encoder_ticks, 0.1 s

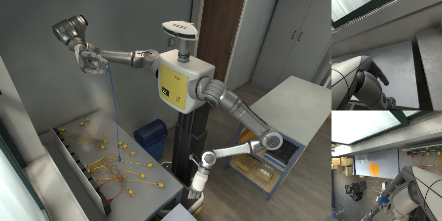R joints 79 57 -25 106 135 -85 116, 488 -52 759, -63 77 -12, 46 25 -85, 4, tips 16 36 134, 17 65 136, 7 48 68, -11 47 60. L joints -34 53 -30 132 -18 -57 92, 301 369 117, 9 -15 -98, -86 -50 0, 18, tips 15 -27 135, 16 -75 136, 7 -47 80, -11 -43 72. Torso joints 916. Base. Camera 845 702 1146, -55 -57 -61, -74 67 4
2945,2695,1768,3252,3580,1081,3366,4,16,36,134,17,65,136,7,48,68,-11,47,60,1656,2652,1709,3547,1843,1399,3098,18,15,-27,135,16,-75,136,7,-47,80,-11,-43,72,916,0,0,2048

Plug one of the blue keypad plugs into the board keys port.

2945,2694,1768,3252,3580,1081,3367,0,21,52,129,20,48,130,7,48,68,-11,46,60,1656,2652,1709,3547,1843,1399,3098,18,15,-27,135,16,-74,136,6,-47,81,-11,-43,72,916,0,0,2048
